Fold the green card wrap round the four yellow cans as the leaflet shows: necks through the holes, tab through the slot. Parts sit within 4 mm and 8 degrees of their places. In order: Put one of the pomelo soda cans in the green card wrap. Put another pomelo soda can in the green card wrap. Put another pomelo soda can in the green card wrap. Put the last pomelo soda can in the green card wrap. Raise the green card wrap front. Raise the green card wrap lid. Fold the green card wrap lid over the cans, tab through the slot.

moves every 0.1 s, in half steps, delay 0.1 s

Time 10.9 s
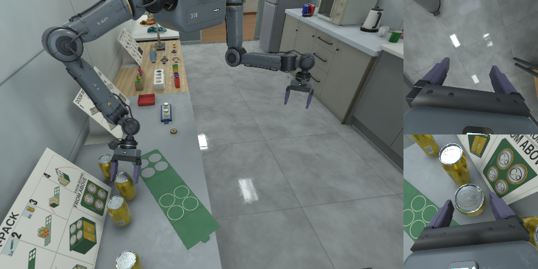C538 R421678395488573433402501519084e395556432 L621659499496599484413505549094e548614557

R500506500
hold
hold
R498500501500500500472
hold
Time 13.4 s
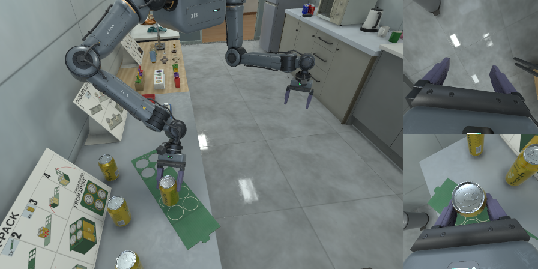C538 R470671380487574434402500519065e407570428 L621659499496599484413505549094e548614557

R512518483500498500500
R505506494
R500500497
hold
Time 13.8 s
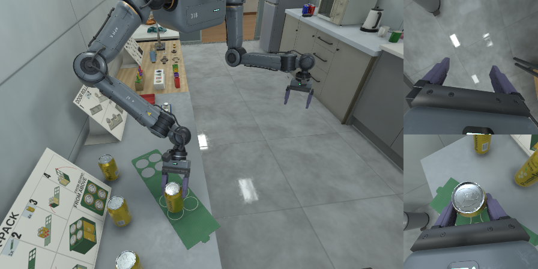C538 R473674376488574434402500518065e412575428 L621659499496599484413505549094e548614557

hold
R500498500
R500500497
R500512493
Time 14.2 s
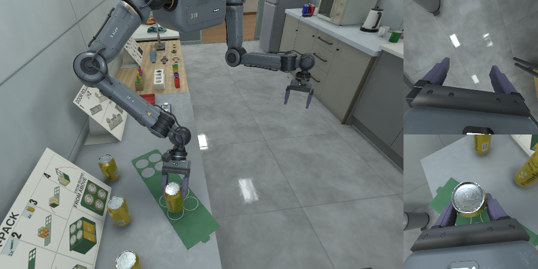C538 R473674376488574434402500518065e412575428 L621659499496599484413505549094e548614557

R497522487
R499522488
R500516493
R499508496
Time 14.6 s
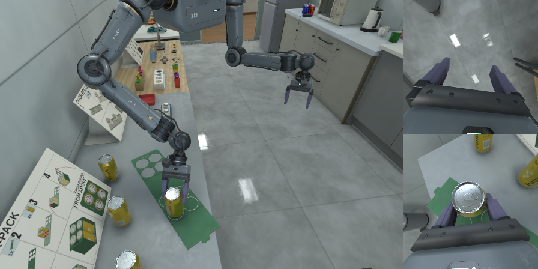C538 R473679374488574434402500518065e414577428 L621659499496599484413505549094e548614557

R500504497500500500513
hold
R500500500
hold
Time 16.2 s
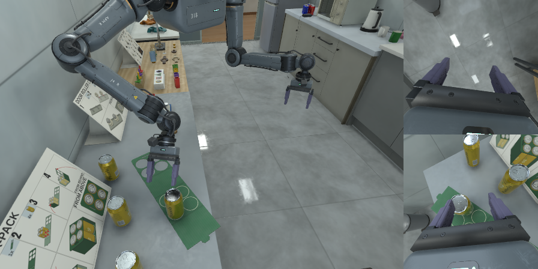C538 R460659378486572432402500520086e402561427 L621659499496599484413505549094e548614556

R392504495498506501500
R393504492497506500504
R398504492496504501500
R409504497497504502500 L500500500
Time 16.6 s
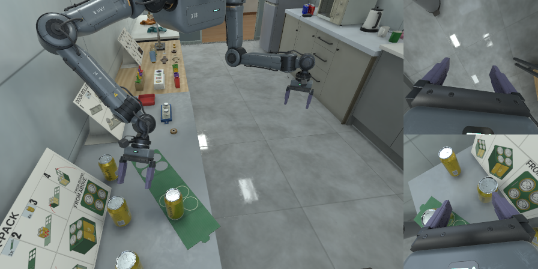C538 R436660377483571431403501524094e397547427 L621659498496599484413505549094e548614556

R440502498
R473502498
R493500500
R498500501
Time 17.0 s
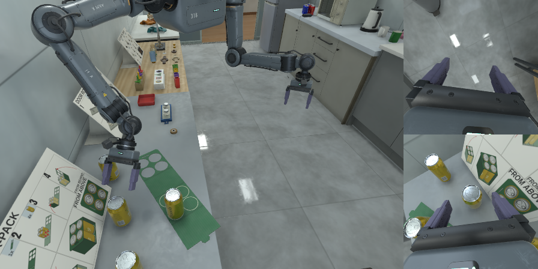C538 R425660376482570431403500526094e395542427 L621659498496599484413505549094e548614556

hold
hold
hold
R497526487
R494552472500500500495
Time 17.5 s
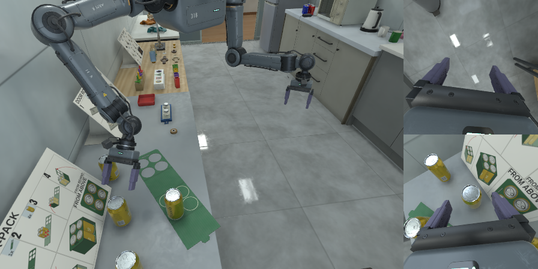C538 R425661376482570431403500526094e395541427 L621659498496599484413505549094e548614556

R494560469
R494556469500500500490
R494552472
R493548478
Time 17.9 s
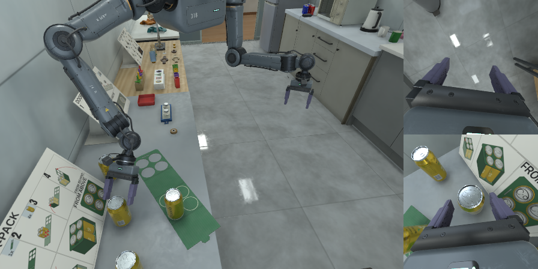C538 R424674369482570431403500526084e397554429 L621659498496599484413505549094e548614557

R497532490
R500516497
R500506500
hold
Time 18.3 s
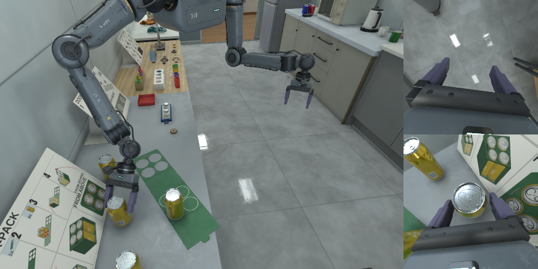C538 R423680367482570431403500526084e399562431 L621659499496599484413505549094e548614557

R500500500
R500500500500500500472
hold
hold
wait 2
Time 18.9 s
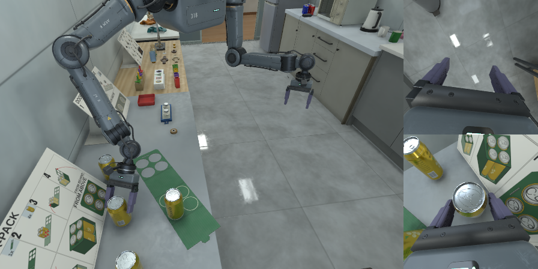C538 R423680367482570431403500526079e399562431 L621659498496599484413505549094e548614556

hold
hold
hold
R517468509
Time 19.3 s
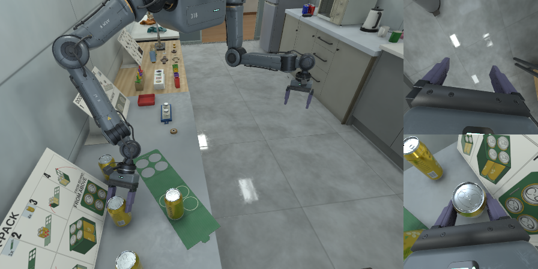C538 R423680367481570431403500526065e399562431 L621659498496599484413505549094e548614556

R537440522499498498500
R556438533
R571454546500498500500
R582470558500496500500
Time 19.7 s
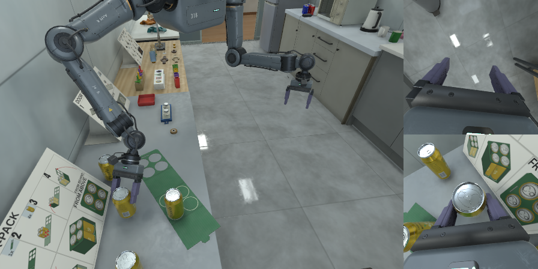C538 R430671372482570431403500525065e397555429 L621659498496599484413505549094e548614556

R584482559
R582492561500496500500
R584496559
R589500550497498500500
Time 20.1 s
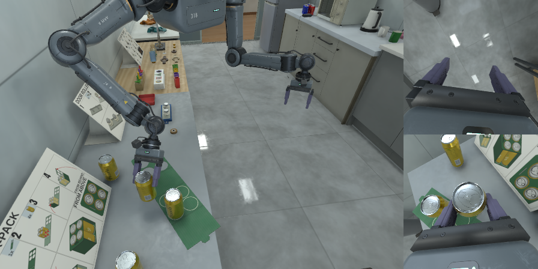C538 R449666385484570431403500522065e399560429 L621659499496599484413505549094e548614556

R593504539497496500500
R598506523500496500500
R598508503500496500500
R590512486
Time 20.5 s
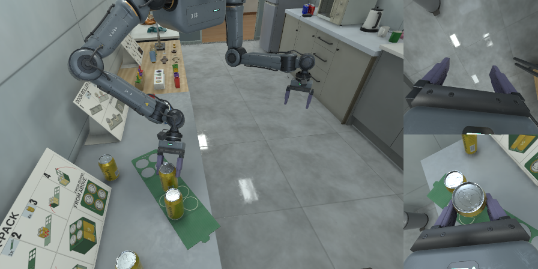C538 R469667394486570430402500520065e409573429 L621659499496599484413505549094e548614557

R573518474
R547522466500498500500
R523522467
R507514480
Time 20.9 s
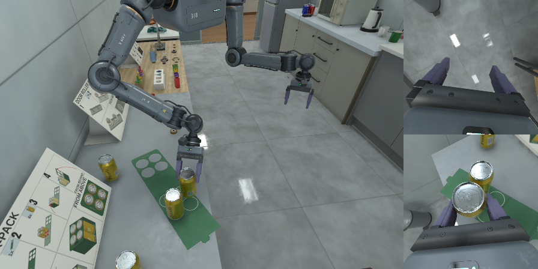C538 R486672389487570430402500519065e419584430 L621659499496599484413505549094e548614557

R503506490
hold
hold
hold
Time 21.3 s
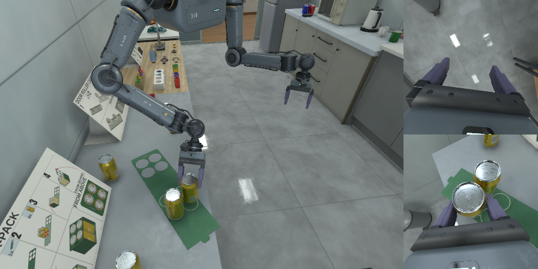C538 R487674386487570430402500518065e420586431 L621659499496599484413505549094e548614557

hold
hold
R499498498
hold
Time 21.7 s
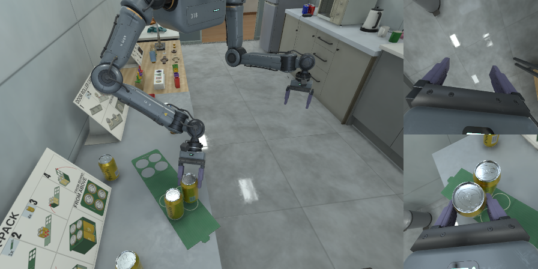C538 R487674386487570430402500518065e420585431 L621659499496599484413505549094e548614556

hold
hold
R498512491
R497524482
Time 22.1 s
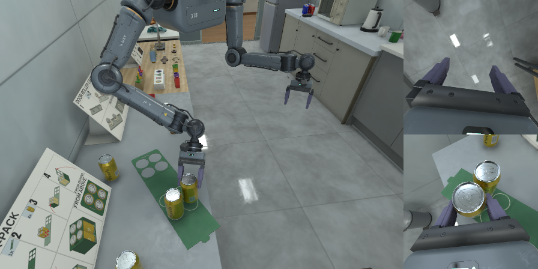C538 R486674386487570430402500518065e420585431 L621659499496599484413505549094e548614556

R497522487
R500516493
R499510496
R499504498500500500513
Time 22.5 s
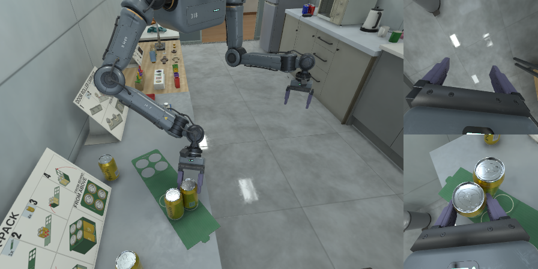C538 R486679383487570430402500518065e422588433 L621659499496599484413505549094e548614556

R500500500
hold
hold
hold
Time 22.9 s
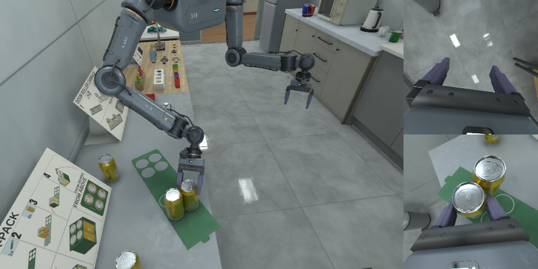C538 R486680383487570430402500518065e422588433 L621659499496599484413505549094e548614556

R500500500
hold
hold
hold
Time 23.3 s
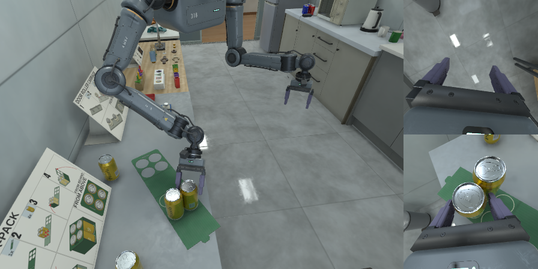C538 R486679383487570430402500518078e422588433 L621659499496599484413505549094e548614556

R501466512
R503434520
R502422519
R498424514500500500503
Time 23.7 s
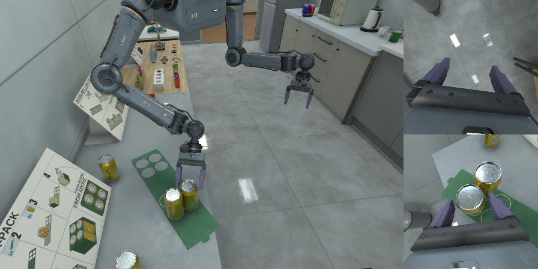C538 R486672385487570430402500518078e419585431 L621659499496599484413505549094e548614556

R482438486498498501500
R463458458498496501504
R450478435497496500500
R444496424497496500506e459492529
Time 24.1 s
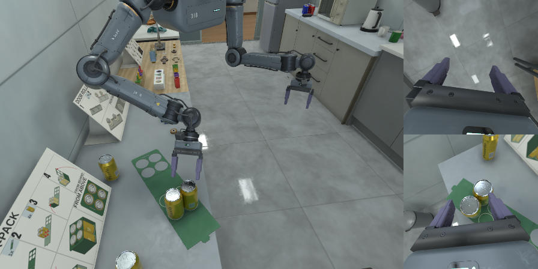C538 R483659383488570429401500517078e411578431 L621659498496599484413505549094e548614556

R445502421497496500500
R445502421497496500503
R445500419498496501500
R445502421498496501500
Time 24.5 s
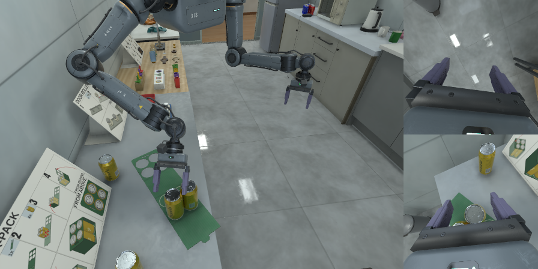C538 R470658366491568427401501514087e404575435 L621659499496599484413505549094e548614556

R446504423497496500500
R443504423497496500504
R445500421497496500500
R446500423498494501503
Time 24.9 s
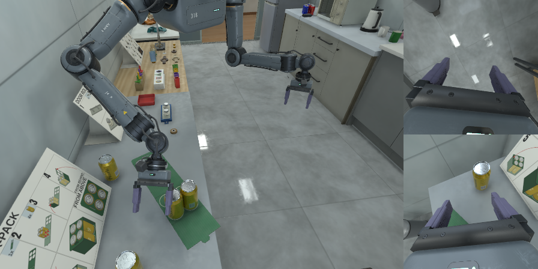C538 R458659348493567426401500510091e402571434 L621659499496599484413505549094e548614556

R448502426
R453502435497496500500
R471502459
R487500483
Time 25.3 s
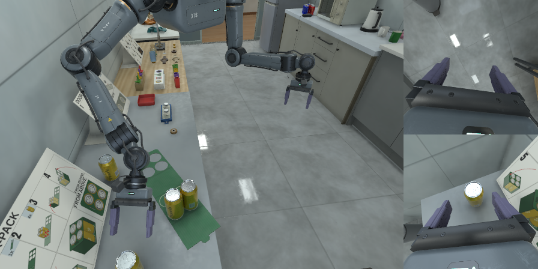C538 R446660331495566425400500507094e404571431 L621659498496599484413505549094e548614556

R496500495
hold
hold
R500500500
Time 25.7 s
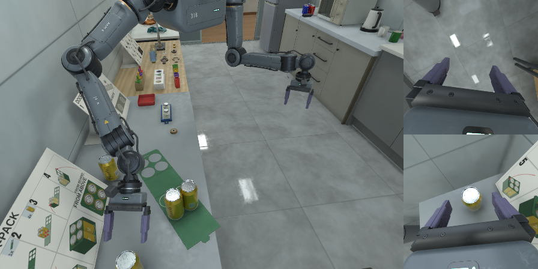C538 R444660329495565424400500506094e405571431 L621659498496599484413505549094e548614556

hold
R498514491
R500538477
R502556470500500500495
R501560469
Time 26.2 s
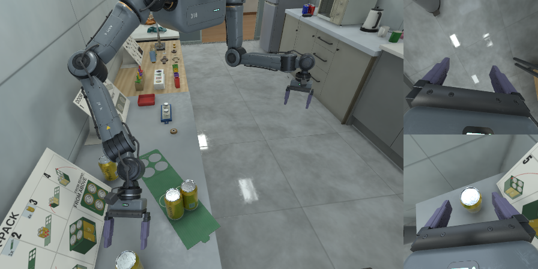C538 R444665326495565425400500507094e408575431 L621659498496599484413505549094e548614556

R498556471500500500490
R498552474
R501540482
R502524493
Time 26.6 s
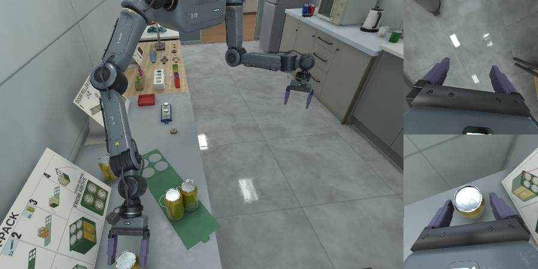C538 R444678319495566425400501507084e423585429 L621659498496599484413505549094e548614557

R500510500
hold
hold
hold
R499500498500500500472
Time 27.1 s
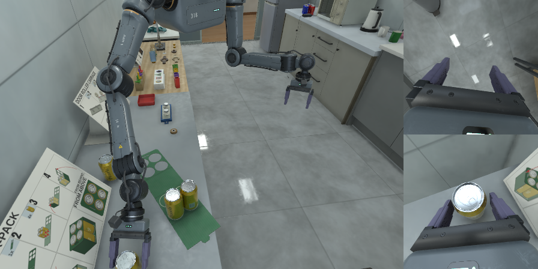C538 R444680319495566425400500507084e428587429 L621659498496599484413505549094e548614556

hold
hold
hold
hold
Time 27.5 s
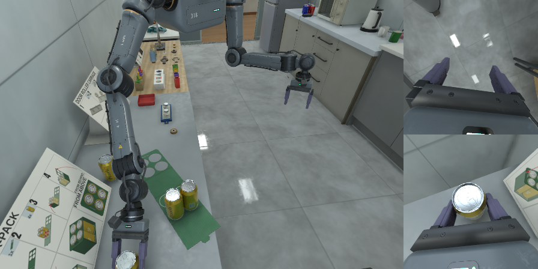C538 R444680319495566425400500506067e428587429 L621659498496599484413505549094e548614556

hold
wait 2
R505470519500502500500
R509442538
R508432560500502500500e401456523
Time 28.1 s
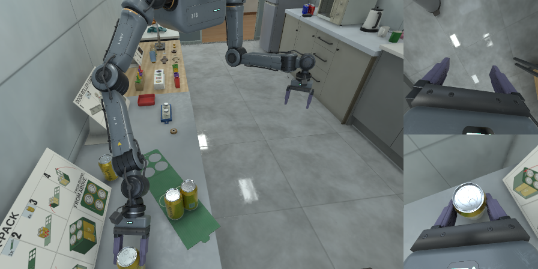C538 R445676322494566425400500508065e424585429 L621659499496599484413505549094e548614556

R511442580499504498500e411454526
R510460598499504498500
R505472605500504500500
R502478604500504500500
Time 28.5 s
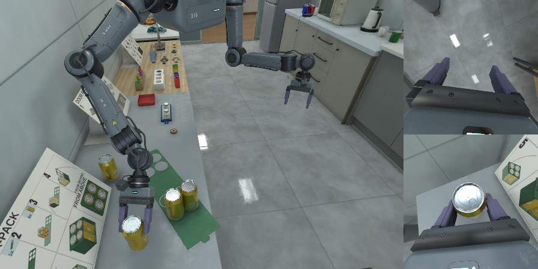C538 R447665342493566425401500510065e404575434 L621659499496599484413505549094e548614556

R502484604499504498500
R505492608497506500500
R510498608498506501500
R522504604500504500500
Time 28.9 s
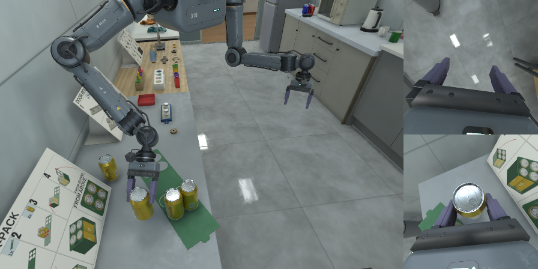C538 R448662365490566425401500514065e395565437 L621659499496599484413505549094e548614556

R534510597500504500500
R548520582500506500500
R556530566
R547536542
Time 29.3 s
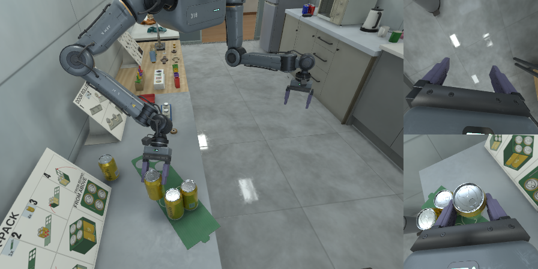C538 R455665384487566426401500517065e397572439 L621659499496599484413505549094e548614556

R530538520499502498500
R515528506
R507512502
R502502499
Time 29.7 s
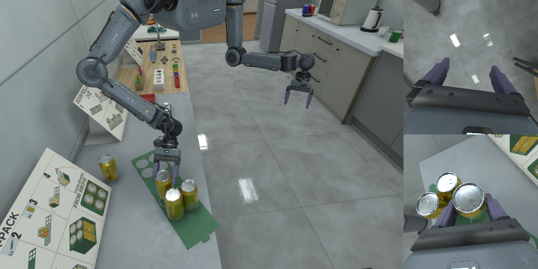C538 R463673390487566426402501518065e405583442 L621659499496599484413505549094e548614556

hold
hold
R498512491
R498524484498500501500
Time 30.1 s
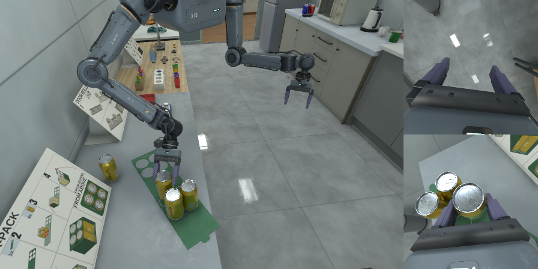C538 R463674390487566426402501518065e405584442 L621659499496599484413505549094e548614556

R500522487
R500516493
R499510496
R499504498500500500513
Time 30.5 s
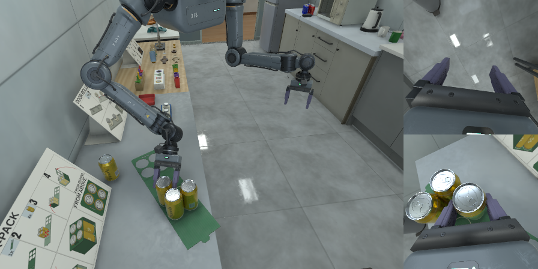C538 R462679387486565426402500518065e407586444 L621659499496599484413505549094e548614556

R500500500
hold
hold
hold
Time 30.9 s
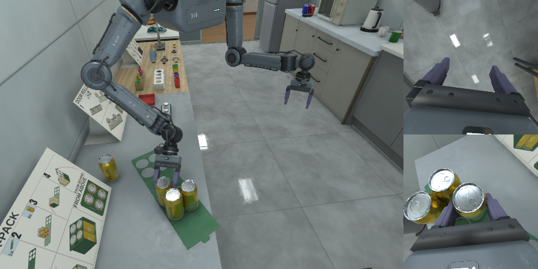C538 R462679387487566426402500518065e407587444 L621659499496599484413505549094e548614556

hold
hold
hold
hold
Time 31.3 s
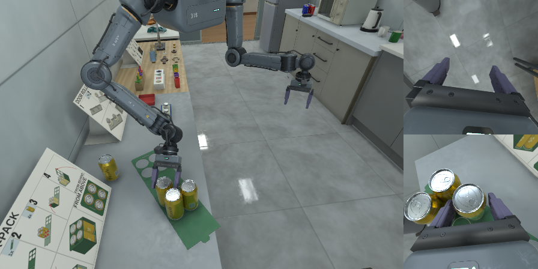C538 R462679387487565426402500518078e407587444 L621659498496599484413505549094e548614556

hold
R503464510
R504428522
R500416526
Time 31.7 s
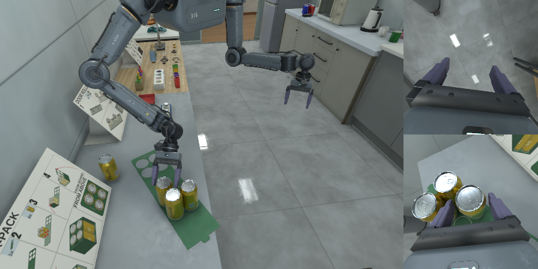C538 R463676388487565426402501518078e406585443 L621659499496599484413505549094e548614556

R494420528500502500503
R464442538502508499500
R434468548504512499505
R413490554504514499500
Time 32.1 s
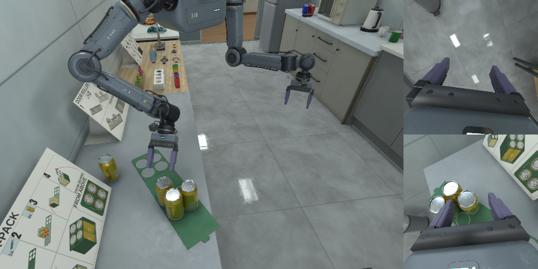C538 R458658397485567427402501522082e402576438 L621659498496599484413505549094e548614556

R405502553504516499503
R405506553504518499500
R405506553504518499500
R406506555506516498500
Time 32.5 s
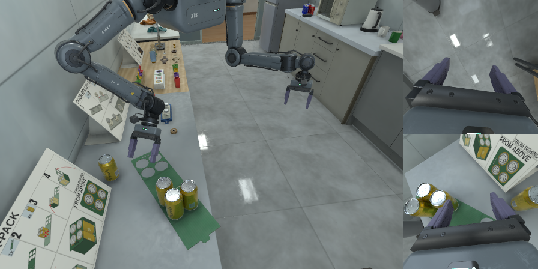C538 R437658409477570432406501533086e395567438 L621659498496599484413505549094e548614556

R405506553506516498505
R405506553506516498500
R409506555506516498503
R412504553504516499500
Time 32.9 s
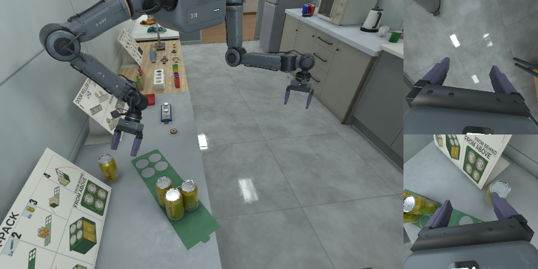C538 R416660421470573438410502545094e390555437 L621659498496599484413505549094e548614556

R423504547504514499500
R450504531504510499500
R475502514
R494500505
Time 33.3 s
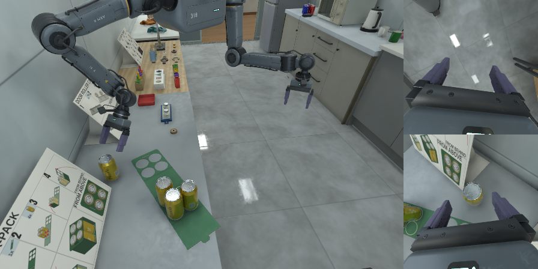C538 R402661429466575443415501552094e389549436 L621659498496599484413505549094e548614556

hold
hold
R500500500
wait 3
R493526488
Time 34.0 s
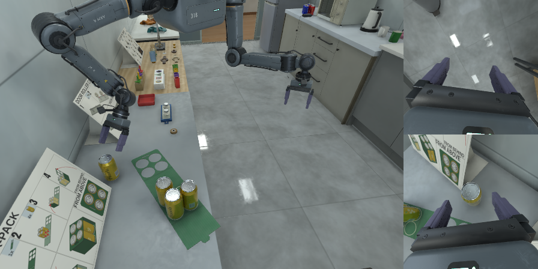C538 R401661430466575443415501553094e389548436 L621659498496599484413505549094e548614556

R485552474500500500495
R481558469
R484556472500500500490
R487552477
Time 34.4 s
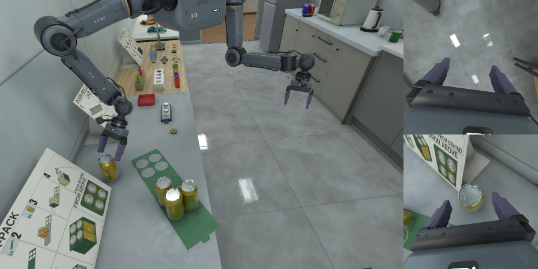C538 R398671424465574443415501552092e389550436 L621659498496599484413505549094e548614556

R489548483503500500500
R494532489
R499516496
R500506500
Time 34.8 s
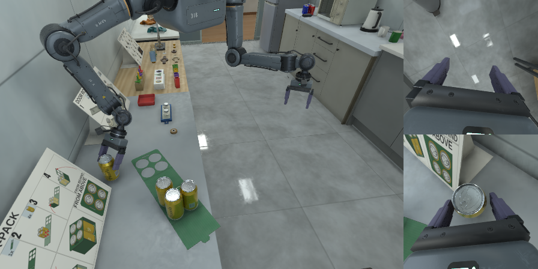C538 R396680421465575443415500553084e389556439 L621659498496599484413505549094e548614556

hold
hold
R500500500500500500472
hold
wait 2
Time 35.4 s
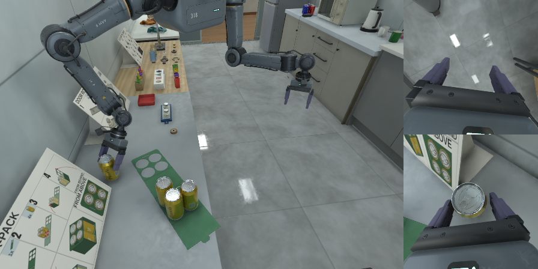C538 R396681421465575444415500553084e389556439 L621659498496599484413505549094e548614556

hold
hold
hold
hold
